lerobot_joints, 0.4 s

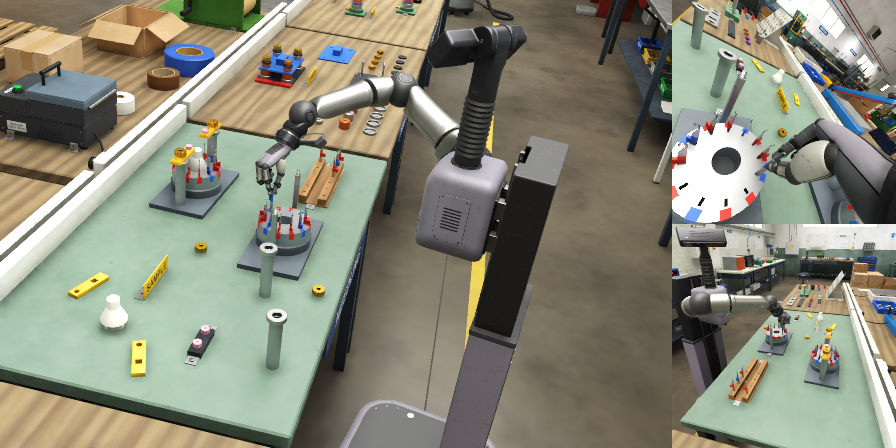R joints 114 34 69 97 -57 -41 -3, 491 53 134, -15 16 -97, 54 84 5, 0, tips 12 32 104, 14 45 106, 6 37 61, -9 34 54. Torso joints 721. Base. Camera -157 1504 1000, 27 -82 -51, -92 -37 11
{"j1.pos": 114.1, "j2.pos": 34.3, "j3.pos": 69.0, "j4.pos": 97.5, "j5.pos": -56.8, "j6.pos": -41.1, "j7.pos": -2.6, "grip.pos": 0, "thumb_x.pos": 12.3, "thumb_y.pos": 31.7, "thumb_z.pos": 104.4, "index_x.pos": 14.0, "index_y.pos": 44.6, "index_z.pos": 105.8, "middle_x.pos": 5.7, "middle_y.pos": 37.0, "middle_z.pos": 61.2, "ring_x.pos": -8.7, "ring_y.pos": 33.9, "ring_z.pos": 54.1, "t1.pos": 720.9, "forward.pos": 0.0, "left.pos": 0.0, "turn_left.pos": 0.0}

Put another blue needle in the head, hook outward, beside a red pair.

{"j1.pos": 113.9, "j2.pos": 33.8, "j3.pos": 67.8, "j4.pos": 97.9, "j5.pos": -57.9, "j6.pos": -39.8, "j7.pos": -1.5, "grip.pos": 0, "thumb_x.pos": 12.6, "thumb_y.pos": 33.8, "thumb_z.pos": 103.8, "index_x.pos": 14.4, "index_y.pos": 42.1, "index_z.pos": 105.1, "middle_x.pos": 5.5, "middle_y.pos": 36.7, "middle_z.pos": 61.5, "ring_x.pos": -8.7, "ring_y.pos": 33.9, "ring_z.pos": 54.6, "t1.pos": 720.8, "forward.pos": 0.0, "left.pos": 0.0, "turn_left.pos": 0.0}
